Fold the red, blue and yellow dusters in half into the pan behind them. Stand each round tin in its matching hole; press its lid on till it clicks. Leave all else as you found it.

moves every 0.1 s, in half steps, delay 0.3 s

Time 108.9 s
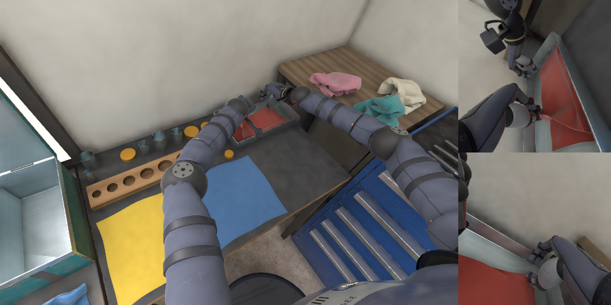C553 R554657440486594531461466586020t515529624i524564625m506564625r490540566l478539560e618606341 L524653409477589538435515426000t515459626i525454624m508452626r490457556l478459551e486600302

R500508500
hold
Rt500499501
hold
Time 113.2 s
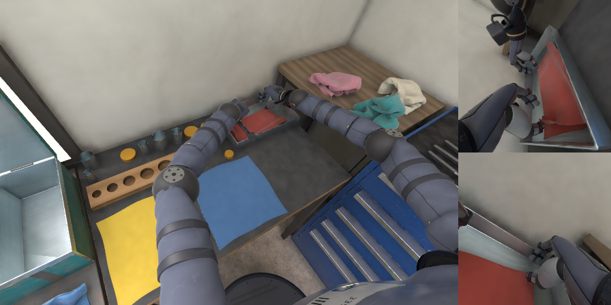C553 R554659440485594531461466586020t515529625i524564625m506564625r490540566l478539560e616607340 L519657408477589538435515426032t515476624i524430625m507430626r490460566l478461560e483603301

hold
hold
hold
R503500499 L500492500
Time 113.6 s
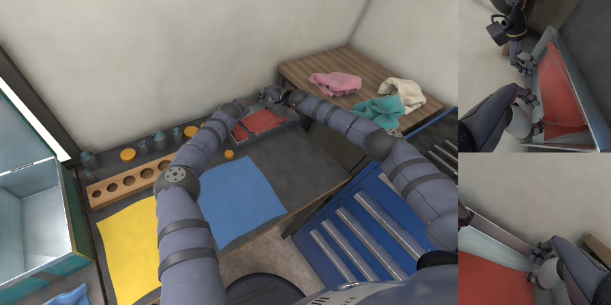C553 R554659440485594531461466586020t515529625i524564625m506564625r490540566l478539560e616607340 L519657408477589538435515426032t515476624i524430625m507430626r490460566l478461560e483603301

R503492499e508486502 L500482500
R502474496e516480504 L500468500
R501458494t499499500 L501456498
R500452491t500504499 L502448496
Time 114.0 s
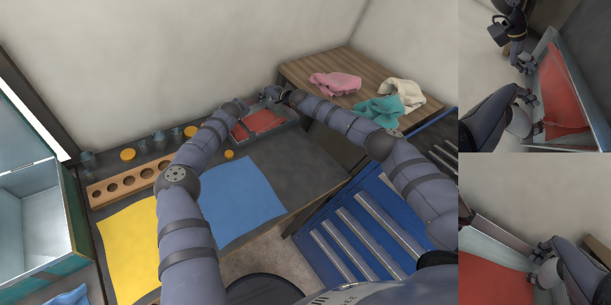C553 R554659440486594531461466586023t515526625i524564625m506564625r490540566l478539560e617606341 L519655408477589538435515426032t515476624i524430625m507430626r490460566l478461560e483602301

R501452489t500505499 L501448494e487470499
R502458488 L497456489499496497500e480470496
R503464486498498499500 L495462484499488493500e473472492
R502470483496494498500 L494466474497482489500
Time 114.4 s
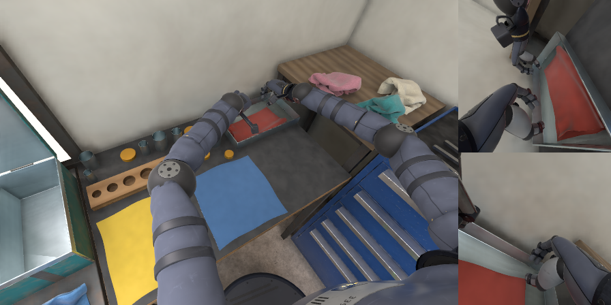C553 R554649438486594531461466586022t515527625i524564625m506564625r490540566l478539560e622601341 L520645408477589538435515426032t515476624i524430625m507430626r490460566l478460560e480596301

R504472480495494497500 L491468467496476486500
R505472478495494497500 L487470461495470484500
R506474476495492497500 L487474454494468481500
R505476475493492496500 L484476450494466481500
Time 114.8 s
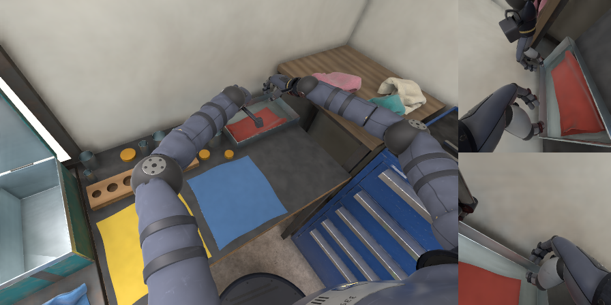C553 R555642435486595528458468585020t515529624i524564625m506564625r490540566l478539560e626598341 L518637402479592534446518418032t515476624i524430625m507430626r490459566l478460560e473591299

R506478473493494496500 L484480450494466483500
R505480471493494496500 L486484451493468484500
R506480469493494496500 L486488451492470486500
R505480466493494496500 L487490449492472489500e476490485
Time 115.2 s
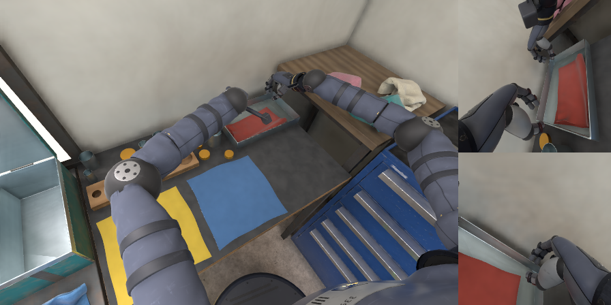C553 R556637429487596524453473584020t515529624i524564625m506564625r490540566l478539560e631594341 L515632392485595526471521407032t515476624i524430625m507430626r490459566l478460560e464589294

R505480462493494496500 L485490448492474489500e476486485
R506482455493494496500 L486492447492474489500
R506482451493494496500 L485494444491474491500
R506482448491494495500e527478492 L483494443491474491500
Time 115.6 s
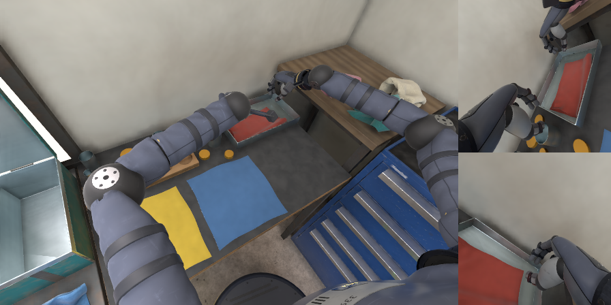C553 R558633421489598518449479583020t515529624i524564625m506564625r490540566l478539560e636591340 L512630380489598519493518402032t515476624i524430625m507430626r490459566l478460560e458587290

R506484444491494495500 L484494441491474491500
R505486446493494496500 L485496444492476493500
R503490454493496496500 L488496452494480494500
R502494467495498497500 L491498467493486496500
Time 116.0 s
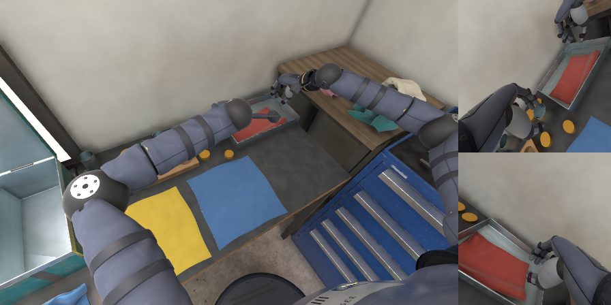C553 R559630410492599513445485582020t515529624i524564625m506564625r490540566l478539560e643588338 L509628368494599512514513402032t515476624i524430625m507430626r490459566l478460560e453587286

R502496480496498498500 L494500481495492497500
R500498491 L499500490e500494500
R501500498498500499500 Le500494500
hold
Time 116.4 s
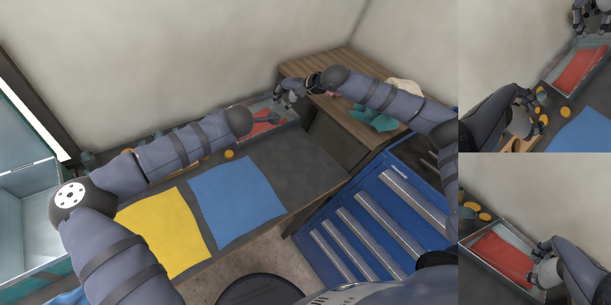C553 R560628402494599509442489581020t515529624i524564625m506564625r490540566l478539560e646587336 L507628360496600508526508404032t515476624i524430625m507430626r490459566l478460560e450587283

hold
R500498500
R500488500 L500490500
R500474500e500480500 L500474500e502474501
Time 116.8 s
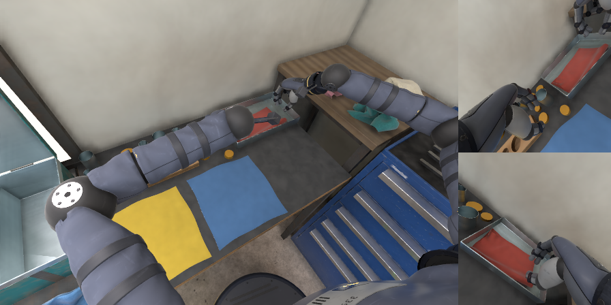C553 R560628402494599509442490581020t515529624i524564625m506564625r490540566l478539560e646586336 L507628359496600507526508404032t515476624i524430625m507430626r490459566l478460560e450586283

R500458500e500466500 L500458500e502458501
R501456498e500462500 L500456500e500458500
R501462498e500464500 L501462498e501464503
R500460500e500460500 L500460500e500460500
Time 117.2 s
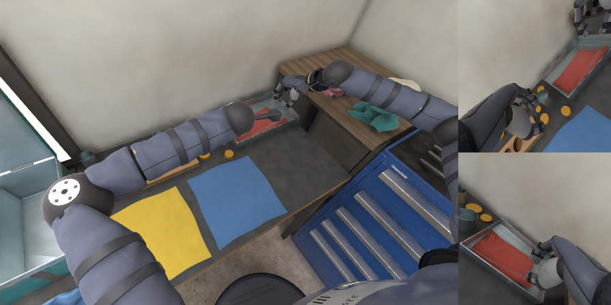C553 R560623402494599509442489581020t515529624i524564625m506564625r490540566l478539560e646582336 L507623359496600507526508404032t515476624i524430625m507430626r490459566l478460560e450581283

R500458500e500456500 L500458500e502458501
R498464499e500462500 L498464499e500464500
R500474500e500468500 L498476499e500468500
L500490500
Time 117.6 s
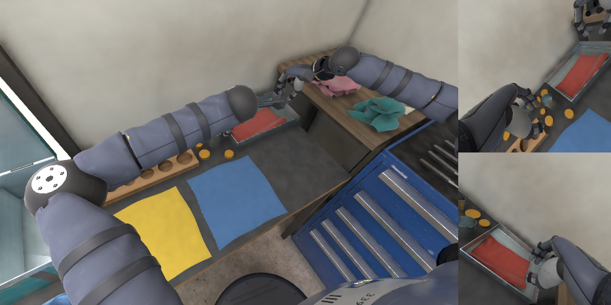C553 R560614402494599508442490581020t515529624i524564625m506564625r490540566l478539560e646573336 L507614359496600507526508404032t515476624i524430625m507430626r490459566l478460560e450572283

hold
hold
R500498500
hold
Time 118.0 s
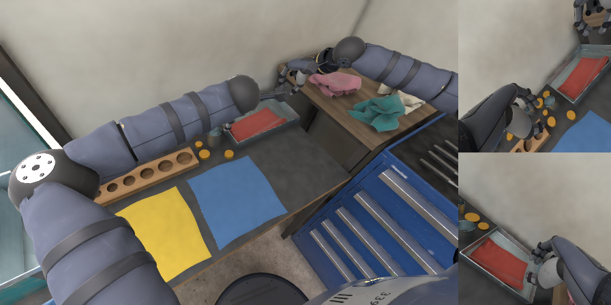C553 R560611402494599509442490581020t515529624i524564625m506564625r490540566l478539560e646569336 L507611359496600507526508404032t515476624i524430625m507430626r490459566l478460560e450569283

R498498495t500494500i500507501m500507500 L499498497500498500500t500506500i500494500m500494500
R497500489t500486500i500515501m500515500 L498500492t500514500i500486500m500486500
R493504480497502501500t500478500i500522500m500521500 L497504485501496498500t500522500i500479500m500479500
R487510461496502503500t500474500i500525500m500524500 L493508471502492496500t500521500i500480500m500479500
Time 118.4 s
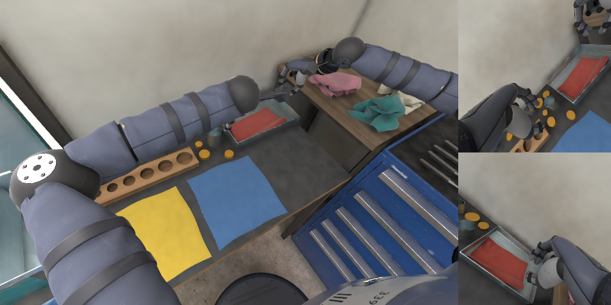C553 R560610401494599509442489581026t515526624i524568625m506568626r490540566l478539560e646569336 L507611359496600507527508404038t515479624i524427625m507427626r490459566l478460560e450568283

R481514446496504503500i500518500m500519500 L491514458501488494500i500487500
R480518437496504503500 L490520451501486494500
R479524431494504503500 L489522449501486494500
R480528432494504503500 L489528450499488493500
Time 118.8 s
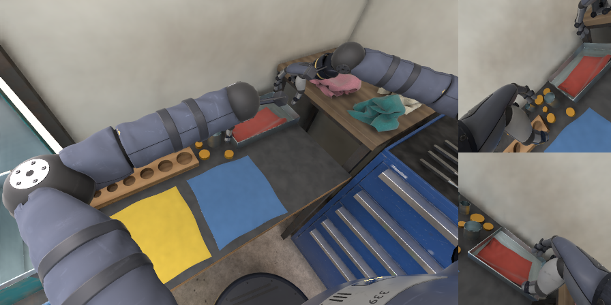C553 R557613392493600506445490583080t515499625i524595626m506595626r490540566l478539560e647570336 L505613352499600508534508406083t515502625i524404625m507404626r490459566l478460560e447570280

R481530435495504502500t500499500e500506500 L489530453498488495500
R480532437495504502500 L491534454500488496500e481516476
R481534439496502503500 L490534456500490496500e482516474
R482536442496502503500 L491536458500492496500e484516475
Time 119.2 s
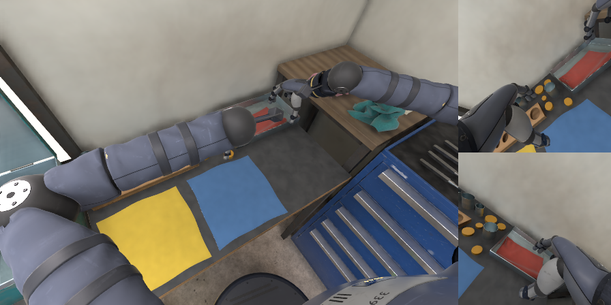C553 R553618379491600503447492584084t515497624i524596626m506597626r490540566l478539560e649572335 L503618343502600508542507409085t515503624i524403625m507403626r490459566l478460560e442575275

R483542443495502502500 L491540458499492497500
R484540446495502502500 L492540461499492497500
R486542447 L492542464497494496500
R488544448497500501500 L492544464
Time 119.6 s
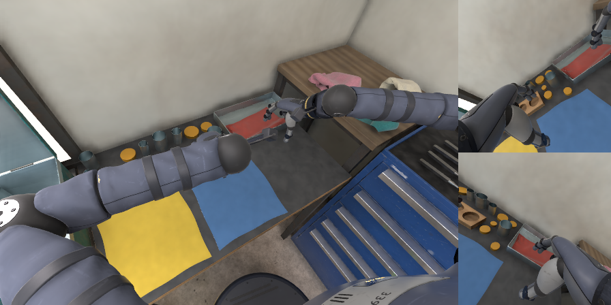C553 R548628364489599500449494586085t515496624i524596626m506597626r490540566l478539560e647576335 L501627332505599509549506413085t515503624i524403625m507403626r490459566l478460560e439579270

R488544452 L493544467499498497500
R488546455496502498500 L492546468
R488550455 L493548471498500499500
R489554458498500499500 L494554474498500499500e493520480
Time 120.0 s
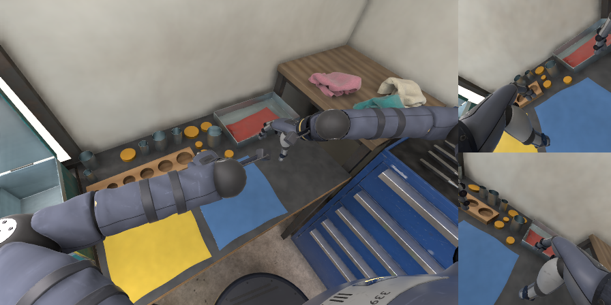C553 R546636355489599499449495586085t515496625i524596626m506597626r490540566l478539560e645582335 L500636326507599508551504414085t515503624i524403625m507403626r490459566l478460560e437584264

R492556461 L496558475e496522482
R495554468498500499500 L496554477498500499500e498522483
R496546475 L496546482
R495532484 L497532489
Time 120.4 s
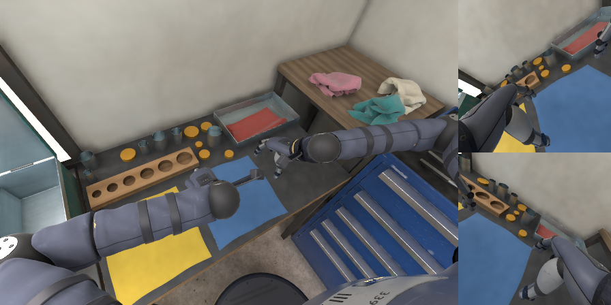C553 R544647345489599497450497586085t515496625i524596626m506597626r490540566l478539560e641589335 L498647320507599508551503414085t515503624i524403625m507403626r490459566l478460560e435589259

R499520490 L498518495
L499508497
R501502498 L500502500
hold
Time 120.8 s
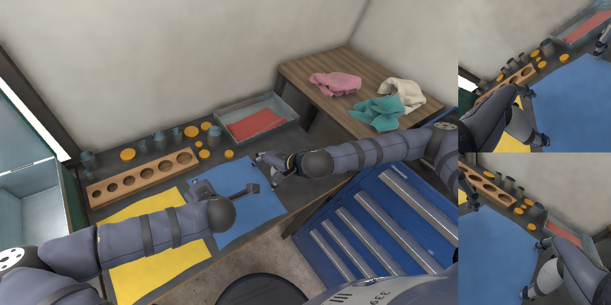C553 R543655341490599496450498587085t515496625i524596626m506597626r490540566l478539560e640594334 L498655317508599507551502414085t515503624i524403625m507403626r490459566l478460560e435593257

hold
R500502500 L500500500
R500504500501498498500 L502504501499500502500
R498508499502498496500 L504508502498500504500
R498512499502500496500 L504512502496500503500
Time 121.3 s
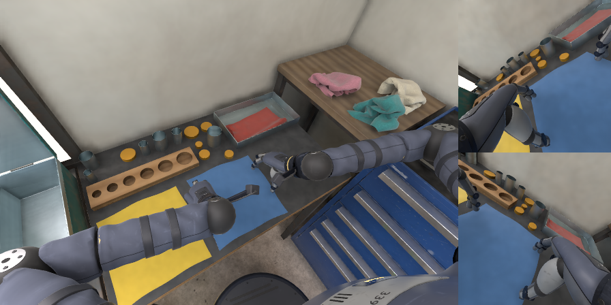C553 R543656341490599496450498587085t515496625i524596626m506597626r490540566l478539560e640595334 L498655317508599507551502414085t515503624i524403625m507403626r490459566l478460560e435593257

R499516497502502496500 L502516501496500503500
R499518497502500496500 L502520501498500504500
R500518500 L503520499
R500518500501500498500 L501518498
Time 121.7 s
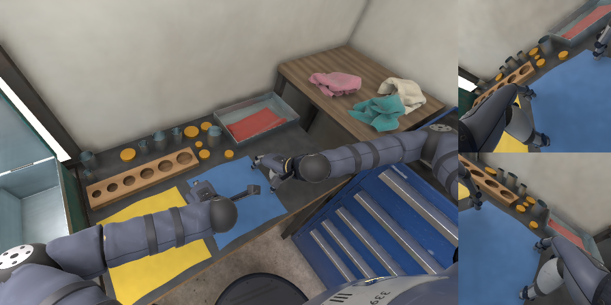C553 R543658341492600498450498586085t515496625i524596626m506597626r490540566l478539560e638596334 L498658317506600505551501414085t515503624i524403625m507403626r490459566l478460560e437594259

R501518498 L500516500
R500516500 L500514500
R500510500 L500510500
R500510500t500504501m500499500e496498503 L500510500
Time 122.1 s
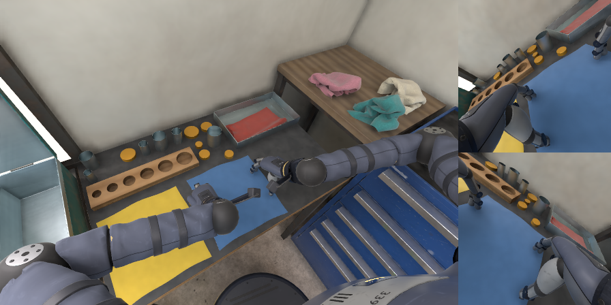C553 R543662341494600498449498586085t515496624i524596626m506597626r490540566l478539560e637598334 L498662317504600505551502414085t515503624i524403625m507403626r490459566l478460560e438596259

R500512500t501508501i500498500m500497500r500500497l501500497
Lt501500500m500501500
Rt501508501r500500497
Rt501507501r500500497l501500497
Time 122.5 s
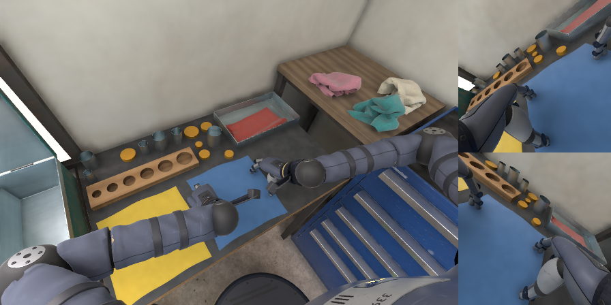C553 R543662341494600499449498586085t514496624i524596626m506596625r490540566l479539559e636597334 L499662317504600505551502414085t514503624i524403625m507403625r490459566l478460560e438597259

Rt501509501i500499500m500496500 Lt501496500i500504500m500505500
Rt501521501i500493501m500490500r500501498l500501498 Lt501488500i500512500m500512500
Rt502534499i499487501m500483499r500501498 Lt501487500
Rt502540497i499484500m500480498r500501498l500501498 L500510500t501496501i500511500m500501501
Rt503539496i499487499m500483498r500501497 Lt501500501i500511500
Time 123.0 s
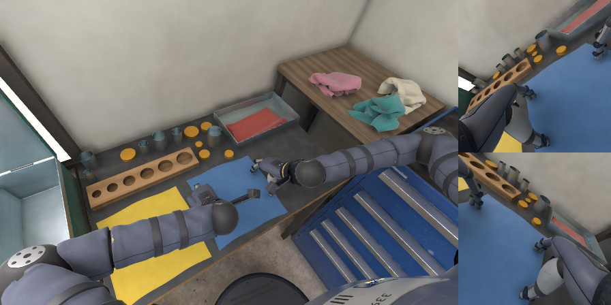C553 R543662341494600498449498586082t514497624i524592626m506596625r490540561l479539555e636597334 L499662317504600505551502414082t514503624i524408626m506404625r490459566l478460560e438597259

Rt503537493i499488498m500488498l500501498 Li500512500
Rt504538489i499483496m500484497r500501498l500501498 Lt501492501i500501500m500504500
Rt503531489i500483496m500483497r500501498 Lt502477499i499504499m500511499r500500498l501500498
Rt501510496i500488497m500488498 Lt503462496i499509498m500517498r500500497
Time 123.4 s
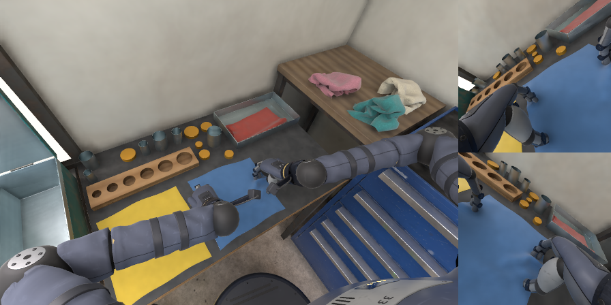C553 R543662340494600497449499586036t515523624i522574626m506575623r490541558l479541553e637597334 L499662317505600505551502414069t514499625i524423626m506407625r490459566l478460560e438597259

Rt499495503i500493499m500496501r499501499l500501499 L498512499499500502500t503458494i499513497m499518498l501500497
R504506497498500499500t499491505i500496500m500499502r499501499 Lt503460492i499513497m499517497r500500497
Rt499490505i500498501m500501502 Lt503463489i499513497m500514497r500500497l501500498
Rt499491505i500499501 Lt502480493i499513498m500513498l500500498
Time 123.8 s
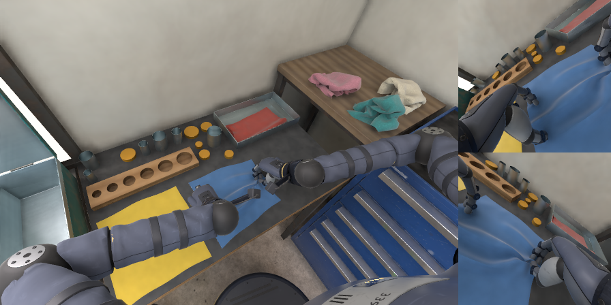C553 R543663341493600499449497586000t517547617i523564623m506561621r490542556l478542551e636598334 L499662316505600503551500414044t515486625i523432624m506422624r490460564l479460557e438597259

Rt499492504m500502502l501499501 L499504497t500497500i500507499m500508500r500500497l500500498
Rt499493503r500500502l501499502 Lt499504503i500505501m500503502l500500498
Rt499492503r500499503l501499503 Lt499506503r500499497l500499498
Rr500499504l501499503 Lt498507503m500499502r500499497l500499498
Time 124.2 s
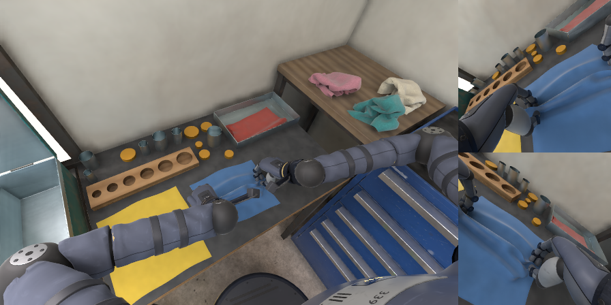C553 R543663341493600499449498586005t516541621i523562624m506560623r490543556l478542551e637598334 L498663318504600505551502414002t517456618i522441623m506438621r490460560l479460555e438597259

Rm500502502r500499503l500499503 Lt499506503i500503500l500499498
Rr500499503l500499503 Lt499505502m500499501r499499499l500499499
Rt499492503r500499503 Lt499504502r499499500
Rl501499502 Lt499505501i501502500m500498501r500499502l500500502
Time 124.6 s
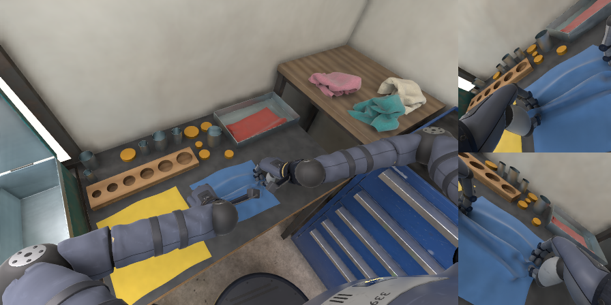C553 R543663341493600499449498586005t516541622i523562625m506560624r490541560l478540555e637598334 L498663318504600505551503414008t516463622i523443624m506438623r490459557l479459552e438597259

Rt499492502r500500502 Lt499505502r500500503l501501503
R502508496i501500501m500502501 Lt500502501i500503500m500499501r500501503e500496504
R502502496r500500501l500500501 L504506497t500497499i499505499m500502500
R502494496 L503504499t500493498i499507498m500504499r500499499l500500499
R501484498r500500501 L501502498t500492498i499507498m500504499r500499497l500500498
